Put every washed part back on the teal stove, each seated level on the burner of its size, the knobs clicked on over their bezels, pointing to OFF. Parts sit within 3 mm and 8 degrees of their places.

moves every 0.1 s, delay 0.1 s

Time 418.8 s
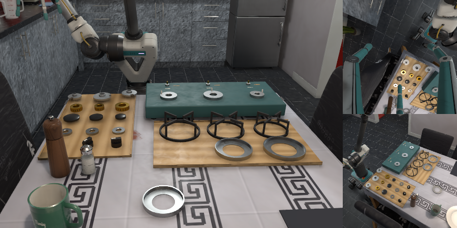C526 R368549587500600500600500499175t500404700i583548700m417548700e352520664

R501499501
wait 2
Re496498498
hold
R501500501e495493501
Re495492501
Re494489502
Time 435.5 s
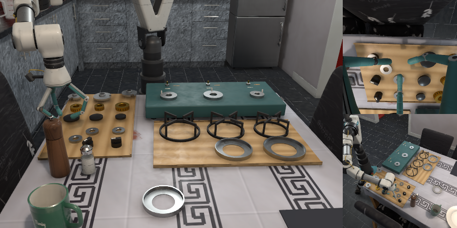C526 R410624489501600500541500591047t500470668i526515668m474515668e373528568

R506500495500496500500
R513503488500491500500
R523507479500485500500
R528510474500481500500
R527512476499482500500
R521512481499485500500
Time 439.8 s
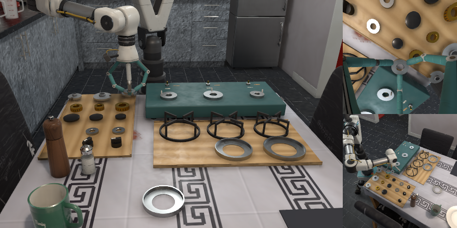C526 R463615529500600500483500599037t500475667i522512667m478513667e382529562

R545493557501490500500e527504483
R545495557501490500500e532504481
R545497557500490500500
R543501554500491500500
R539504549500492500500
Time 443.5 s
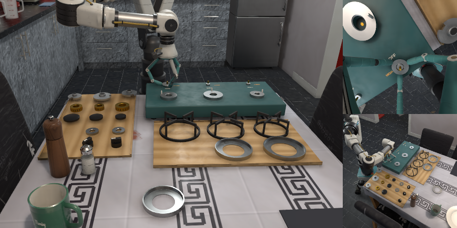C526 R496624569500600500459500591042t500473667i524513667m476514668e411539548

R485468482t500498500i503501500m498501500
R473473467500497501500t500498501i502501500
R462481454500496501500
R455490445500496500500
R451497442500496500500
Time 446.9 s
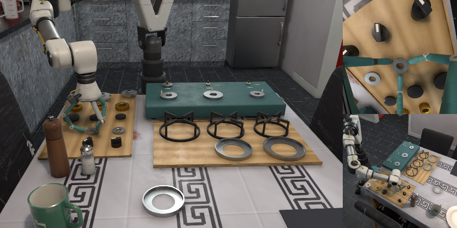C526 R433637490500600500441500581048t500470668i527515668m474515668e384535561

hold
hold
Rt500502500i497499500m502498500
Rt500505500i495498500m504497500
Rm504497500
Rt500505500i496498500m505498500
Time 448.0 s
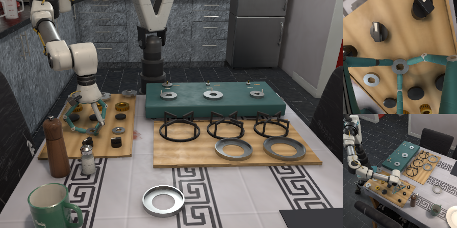C526 R433638490500600500441500581038t500475667i522513667m478512667e384535561

R520474511500499500500t500504498m505498498e501492498
R532471518500498501500e504490496
R545470525500497501500
R554472531500497500500
R559476535501496500500
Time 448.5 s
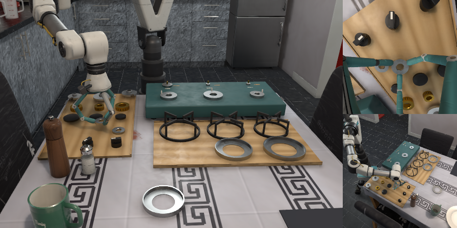C526 R443629495500600499439500579037t500475666i522513667m478512667e385532560

R561479537501496500500
R561481538501496500500
R561482539500496500500
R560485541500496500500e527500485
R560486542500496500500e531500484
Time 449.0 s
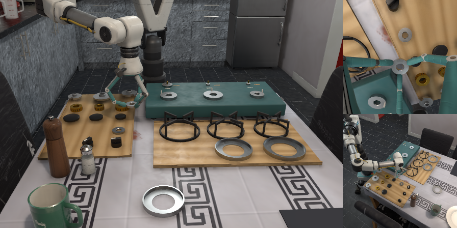C526 R468620511500600500435500576037t500475666i522513667m478512667e392532555

R559488543501496500500e534500484
R559488544501496500500
R557490545501496500500
R557491546500496500500
R556492547500496500500
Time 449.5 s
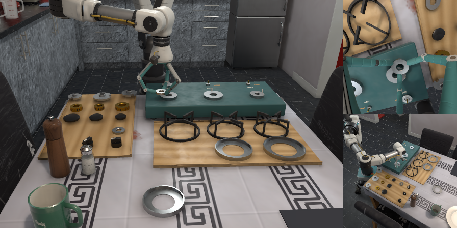C526 R494616529500600500430500572037t500475666i522513667m478512667e408532548

R556493549500496499500
R556494550500496499500
R555495551500496499500e552501493
R554497551500496500500e556502496
R552499551500496500500
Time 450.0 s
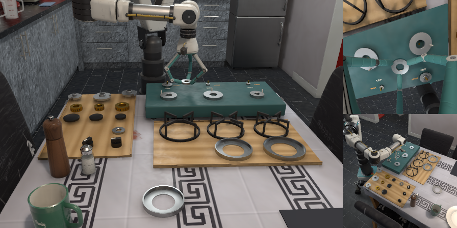C526 R518613549500600500426500567037t500475666i522513667m478512667e430534544

R547503549500496500500
R541506544500497500500
R531509534500497499500
R521510524
R511508514
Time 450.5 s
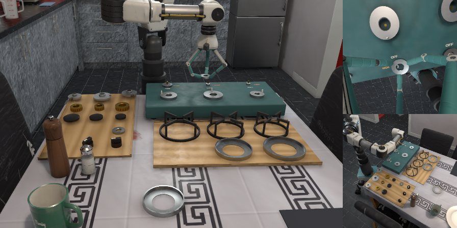C526 R537615569500600500423500563037t500475666i522513667m478512667e453536544

hold
Ri495496498m506498497
hold
hold
hold
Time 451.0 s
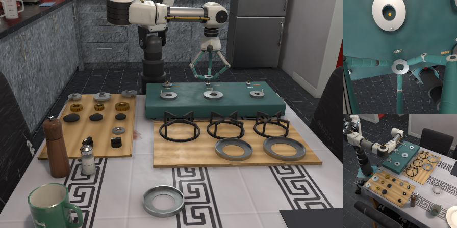C526 R540617572500600500422500563037t500475666i522512667m479512667e455538545

hold
R500499501500500501500
hold
hold
R500499501
hold
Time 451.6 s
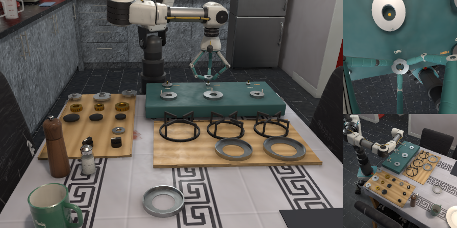C526 R540617572500600500422500563037t500475666i522512667m479512667e456538545

hold
R500502502
R500506502
R500511502
R501513502i494498497m505498498
R501514502
R500513502
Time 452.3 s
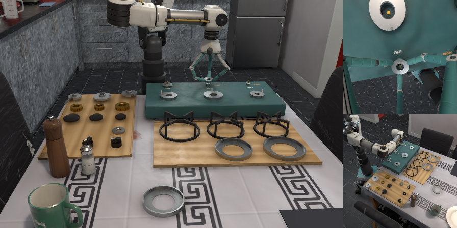C526 R540621572500600500422500563037t500475666i522512667m479512667e456540546

R500511501
R500508501
hold
hold
hold
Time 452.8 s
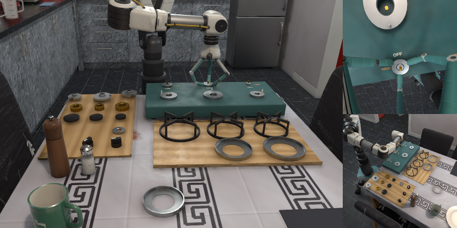C526 R540625572500600500422500563037t500476666i522513667m479513667e456542546

R500501501t500501500i497498499m502498499
Rt500501500i499500500m500500501
R500500501t500499500i501500500m499500500
R500498501t500498500i502501500m499501500
R499490500t500497500i502501500m498501500
R496480498t500497501i502501501m498502500
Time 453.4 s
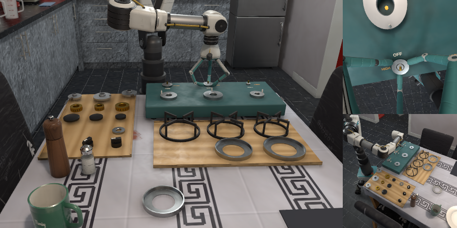C526 R540625572500600500422500563041t500474666i524514667m477513667e456542546

R487470489500501500500t500498500i502501500m497502500
R475467478500502500500t500498500
R462471465500503500500t500498501
R452478456500504500500
R445487451500505500500e437488499
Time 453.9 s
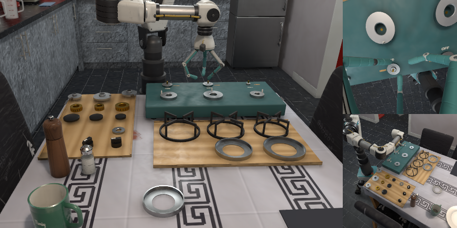C526 R531614563500600500424500565048t500470667i526515667m474515667e447536544

R443493449500505500500e437488502
R443498448500505500500e440492506
R444502448500504501500
R443505448500505501500
R443507448499505501500
